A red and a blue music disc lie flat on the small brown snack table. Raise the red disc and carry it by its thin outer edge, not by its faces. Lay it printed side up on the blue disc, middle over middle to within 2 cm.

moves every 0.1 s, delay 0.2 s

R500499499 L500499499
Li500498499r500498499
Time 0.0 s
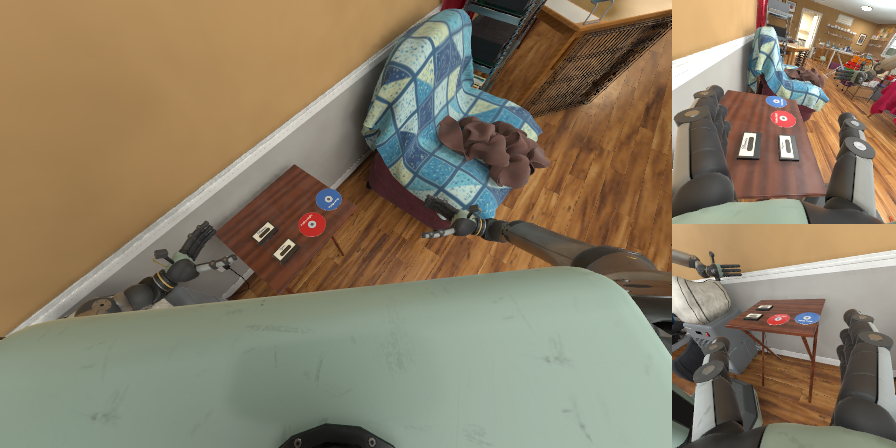C564 R582673345404507527527508596126t500425645i523574647m500574647r477574647e623598276 L411658314570508571571486431126t500576645i523426647m500426647r477426647e386607204

Li500490495r500490495
Li500486493r500486493
Li500480489r500480489
Li500484491r500484491
Li500487491r500487491
Li500491492r500491492
hold
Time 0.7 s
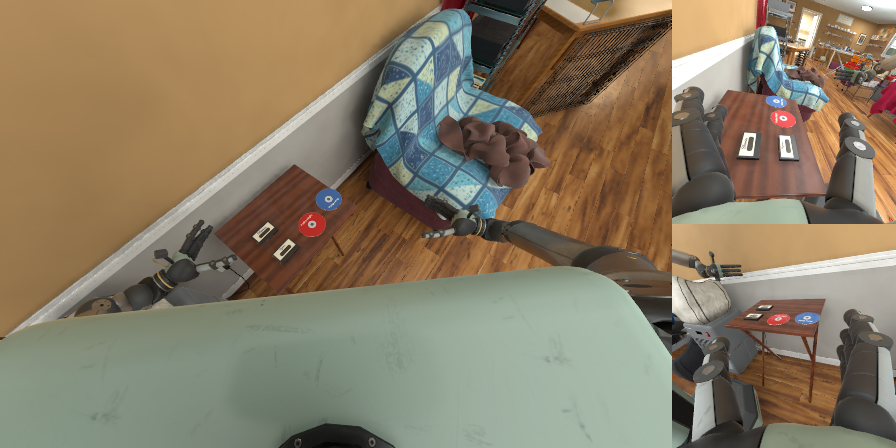C564 R582673345404508527527508596126t500425645i523574647m500574647r477574647e623598276 L411658314570508571571486431126t500576645i523405635m500426647r477405635e386607204

hold
L504500502499499501500t500496500m500504500
L510501506496498503500t500493500m500508500
L518501512493496506500t500490500i500499500r500499500
L525502517491494508500t500492502i500500501m500513503r500500501
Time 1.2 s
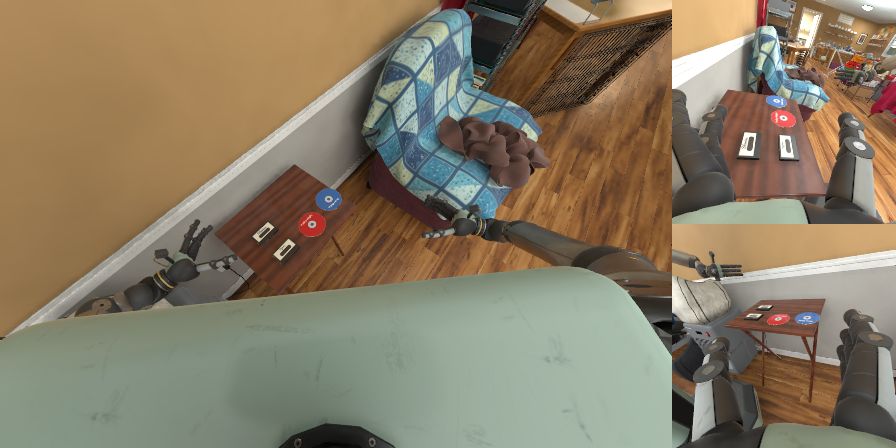C564 R582673345404508527527508596126t500425645i523574647m500574647r477574647e623598276 L412659315570509571572486432126t500574645i523398629m500428647r477398629e387607203

L533503521489493508500t500501500i500500501m500500499r500500501
L537505525489493508500t500500499m500502499
L540507528489493509500t500499499
L540508529489493509500m500501500
L540509528489493509500t500486502i500501501m500522502r500501501
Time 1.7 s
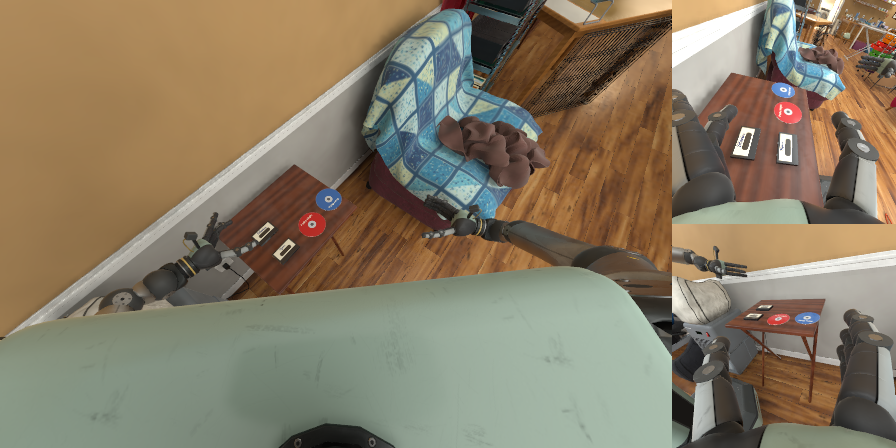C564 R582673345404508527527508596126t500425645i523574647m500574647r477574647e622598276 L430662328557534574581485444113t500567645i523398630m500437647r477398630e397615203

L539511528489493509500t500499499i500498498m500499500r500498498
L539512527489493509500t500501499i500498498m500497499r500498498
L538513527489493509500i500498498r500498498
L538516527488493509500
L537518527488493509500t500501500m500498500
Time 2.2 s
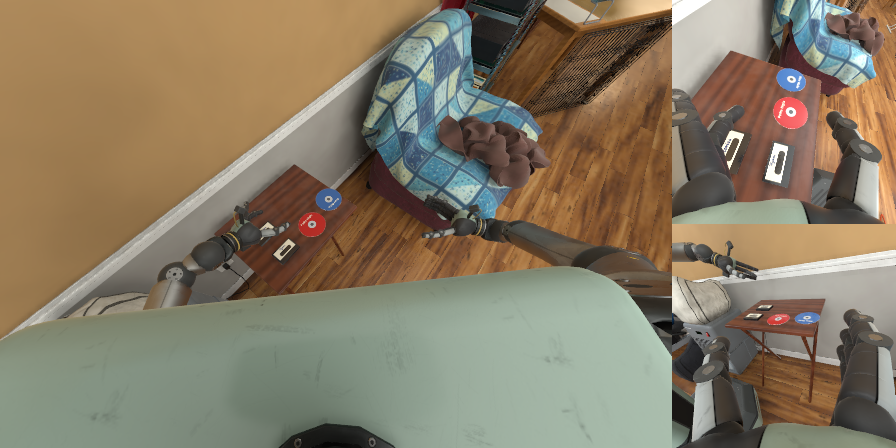C564 R582673345404508527527508596126t500425645i523574647m500574647r477574647e622598276 L449668342543555572589488457106t500563645i523399630m500440647r477399630e411627217

L533517524489493509500
L528516519489493509500
L521514513490494509500
L515511509491495508500e510501528
L509508506493495506500
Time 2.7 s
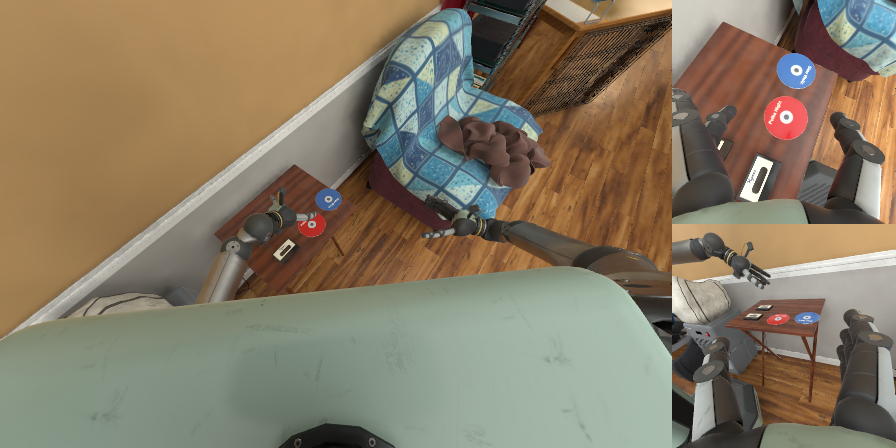C564 R582673345404507527527508596126t500425645i523574647m500574647r477574647e622598275 L467679355522576561596496471111t500565645i523399631m500437647r477399631e426633234

L505506504495496503500
L503504502497498502500
L501502500
L499500500
hold
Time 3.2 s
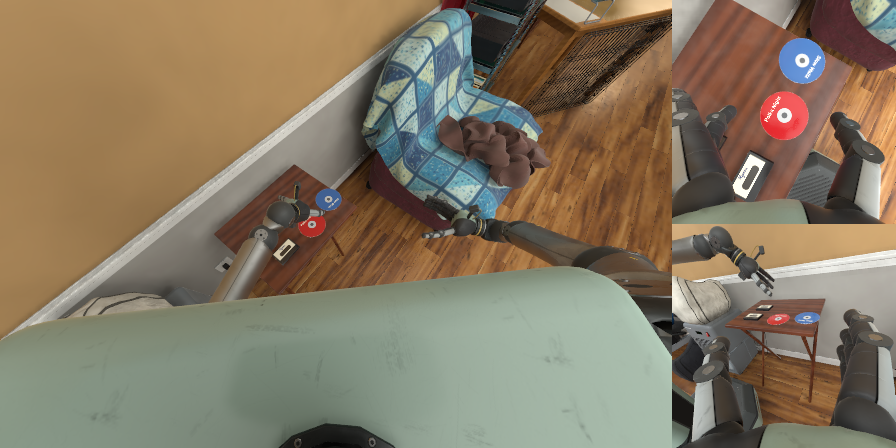C564 R582673345404507527527508596126t500425645i523574647m500574647r477574647e622598275 L471682358513582555597500476111t500566645i523399631m500437647r477399631e428633242

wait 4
L499499498
hold
hold
hold
R499500499
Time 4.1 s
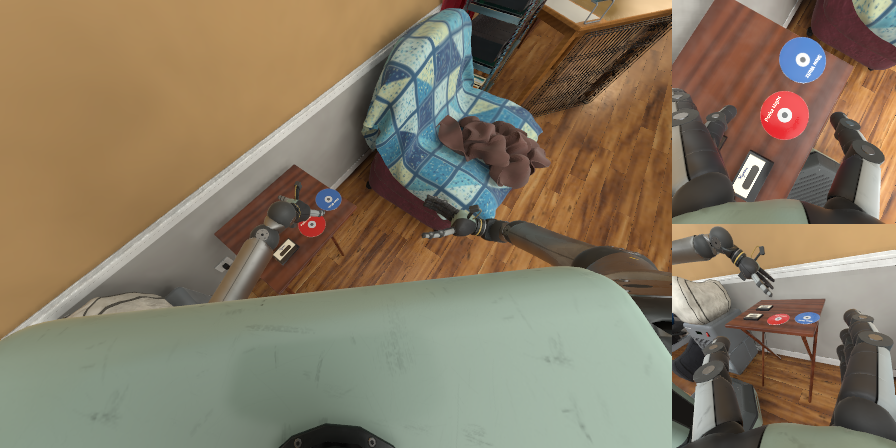C564 R582673345404507527527508596126t500425645i523574647m500574647r477574647e622598275 L471682358513582555597500476111t500566645i523399631m500437647r477399631e428633242

R499504499e499506501 L499503499e500505502
R499510499e500513501 L499511499e500512502
R499518499e499520501 L499519499e500519502
R499523499e496524503 L500524500e501521502
R499525499e495526504 L500525499e501521502
R499523499e496524503 L500523499e501521501
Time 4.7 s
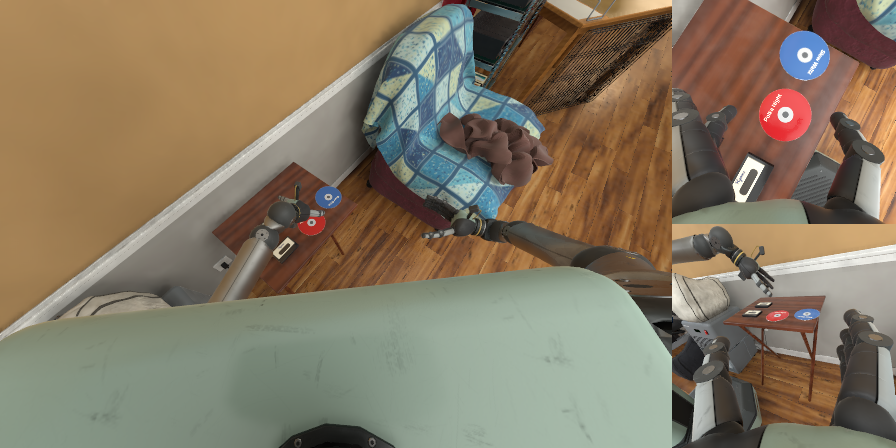C564 R582674345404508527527508596126t500425645i523574647m500574647r477574647e621599276 L470683358513582555597500476111t500566645i523399631m500437647r477399631e428632242

R499520499e499522501 L499520499e501521501
R500518499e500520501 L499519499e501521501
R500519499e499521501 L499520499e500521501
R499519499e499521501 L499521499e500521501
R499517499e501520500 L499518499e501521501
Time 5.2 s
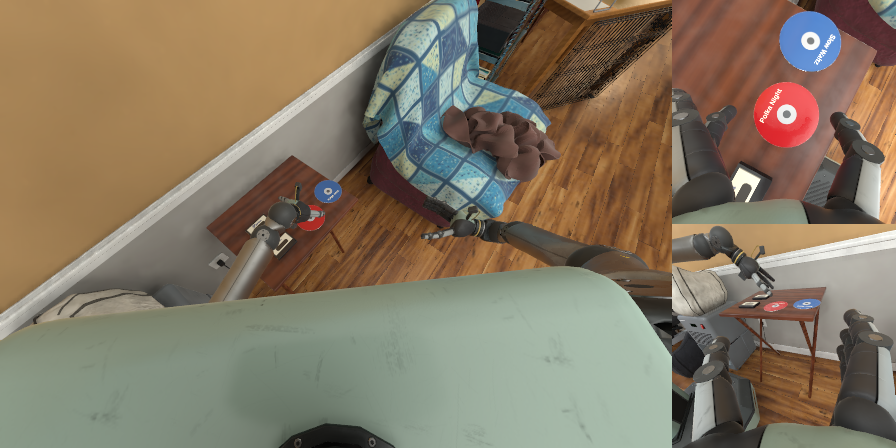C564 R582675345404507527527508596126t500425645i523574647m500574647r477574647e621598277 L471684358513582555597500476111t500566645i523399631m500437647r477399631e428631242

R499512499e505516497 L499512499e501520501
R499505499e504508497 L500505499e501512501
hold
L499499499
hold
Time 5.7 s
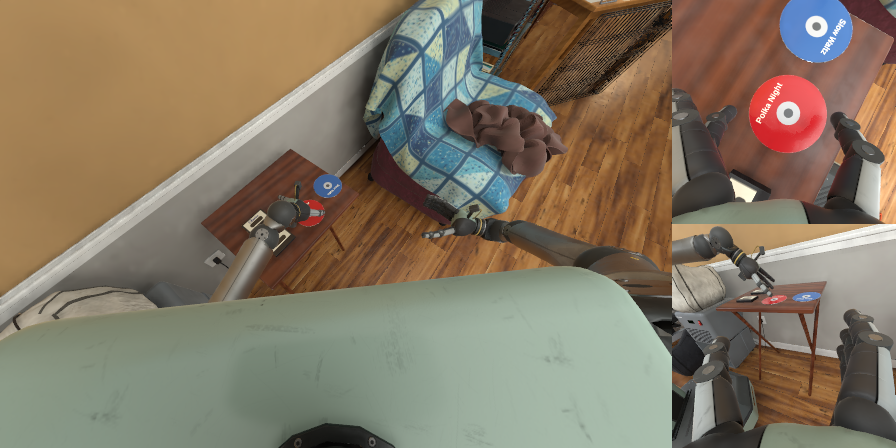C564 R582672345404507527527508596126t500425645i523574647m500574647r477574647e622598275 L471682358513582555597500476111t500566645i523399631m500437647r477399631e428633242

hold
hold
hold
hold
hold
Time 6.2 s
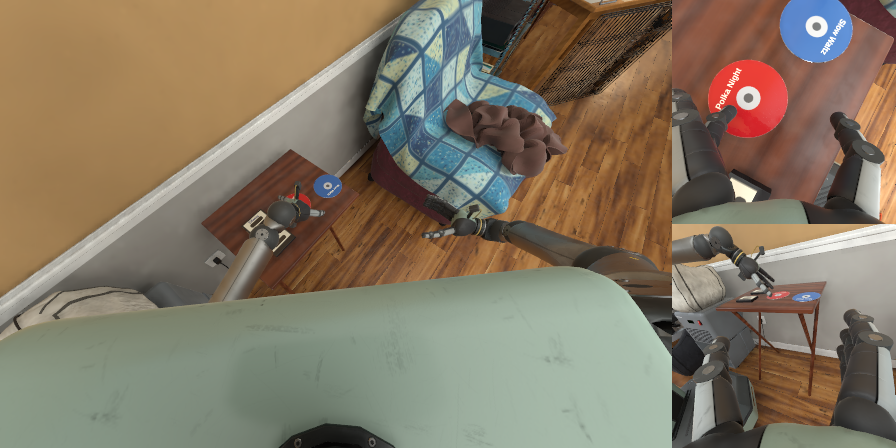C564 R582673345404507527527508596126t500425645i523574647m500574647r477574647e622598275 L470682358513582555597500476111t500566645i523399631m500437647r477399631e428633242

L490500506t500497500i500498498m500501500r500498498
L480502513t500495500m500505500
L476504515t500491501i500499499m500512502r500499499
L478506513t500499500i500498498m500501500r500498498
L484504509t500499500m500501500
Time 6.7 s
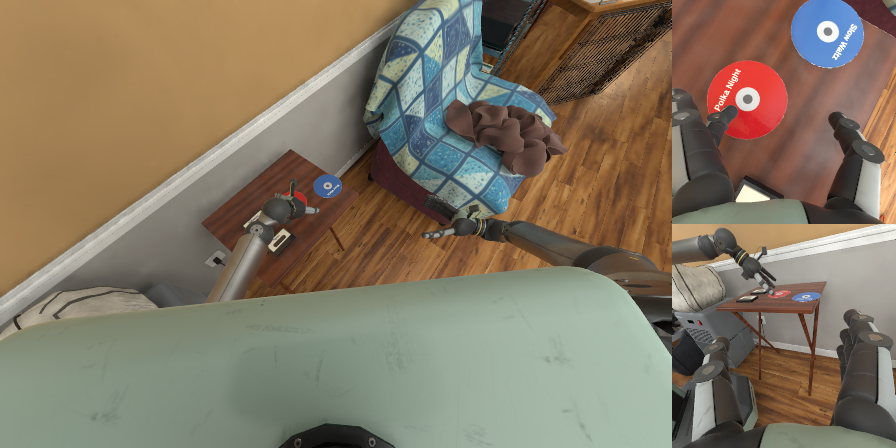C564 R582673345404507527527508596126t500425645i523574647m500574647r477574647e622598275 L463684363513582555597500476099t500560645i523400631m500443648r477400632e429632244

L490502506t500490501i500499499m500518500r500499499
L494502503t500501499i500497497m500499499r500497497
L497501501t500497500i500497497m500503500r500497497
Lt500504499m500489499
Li500496496m500494499r500496496
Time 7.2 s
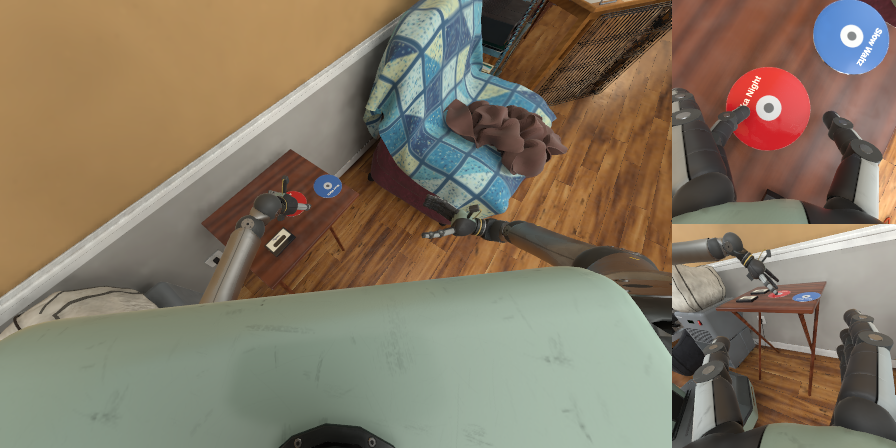C564 R582673345404507527527508596126t500425645i523574647m500574647r477574647e622598275 L459685365513582555597500476093t500558645i523401632m500447647r477401632e429632246

hold
hold
L493501503
L488504506
L488506506
